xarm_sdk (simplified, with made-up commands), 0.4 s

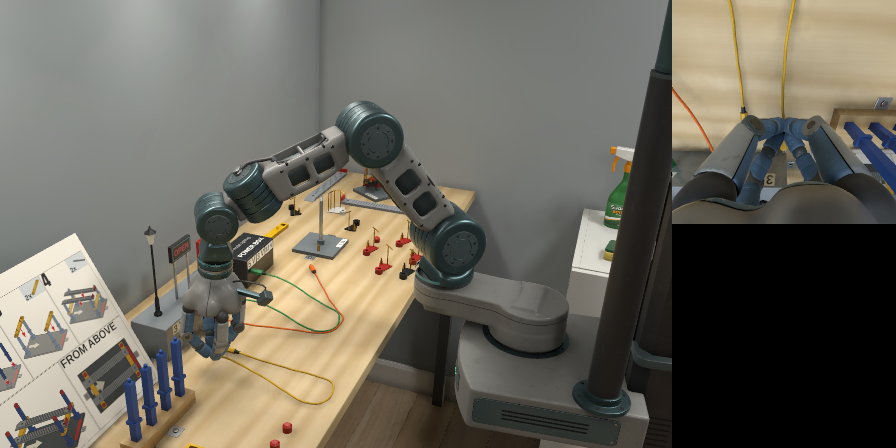R 605 183 55, 7 -1 -100, 78 63 5, 3, tips 0 -9 159, 9 0 159, 0 13 156, -14 0 156. Base. Camera 144 1154 780, 22 -89 -41, -97 -25 2
arm.set_servo_cartesian([605.1, 183.3, 55.3, 177.0, 2.8, 128.8])
arm.set_gripper_position(18)
arm.move_thumb(0.0, -9.0, 159.1)
arm.move_index(8.6, 0.0, 159.2)
arm.move_middle(0.0, 13.5, 155.9)
arm.move_ring(-13.6, 0.0, 156.1)
base.move(0.0, 0.0, 0.0)

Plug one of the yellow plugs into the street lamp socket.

arm.set_servo_cartesian([634.0, 148.3, 52.3, 177.3, 2.5, 127.5])
arm.set_gripper_position(0)
arm.move_thumb(0.0, 18.3, 140.7)
arm.move_index(-27.8, 0.0, 130.0)
arm.move_middle(0.0, -16.0, 134.4)
arm.move_ring(16.8, 0.0, 134.6)
